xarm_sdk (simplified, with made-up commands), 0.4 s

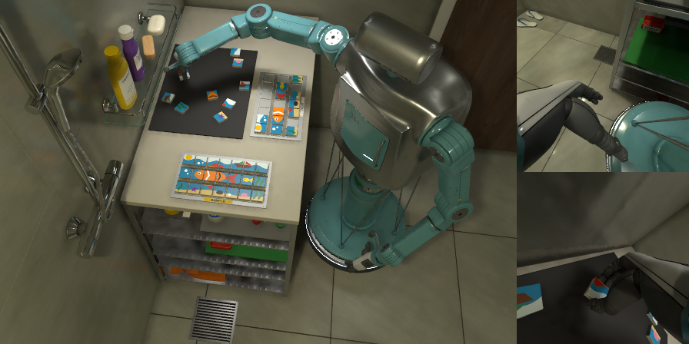R 430 -700 857, 0 -1 -100, -28 -96 1, 36, tips 15 21 124, 21 72 125, 4 72 125. L 213 190 472, -42 -52 -75, -87 -3 50, 96, tips 15 12 123, 21 -106 124, 4 -106 125. Base. Camera 954 572 2219, -31 -44 -84, -82 57 0
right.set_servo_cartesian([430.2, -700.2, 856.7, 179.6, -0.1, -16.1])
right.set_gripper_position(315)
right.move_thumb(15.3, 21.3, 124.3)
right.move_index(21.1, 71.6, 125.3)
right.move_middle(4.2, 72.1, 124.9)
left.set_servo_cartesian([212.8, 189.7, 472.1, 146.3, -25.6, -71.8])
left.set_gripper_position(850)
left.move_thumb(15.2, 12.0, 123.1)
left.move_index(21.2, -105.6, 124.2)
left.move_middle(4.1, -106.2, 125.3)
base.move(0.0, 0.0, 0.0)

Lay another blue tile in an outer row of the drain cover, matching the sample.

right.set_servo_cartesian([417.3, -675.8, 863.9, 180.0, -0.2, 1.9])
right.set_gripper_position(183)
right.move_thumb(16.3, 32.0, 121.7)
right.move_index(20.3, 64.3, 123.4)
right.move_middle(4.3, 68.1, 124.0)
left.set_servo_cartesian([212.8, 189.8, 472.1, 146.3, -25.6, -71.8])
base.move(-0.1, -0.1, 0.0)
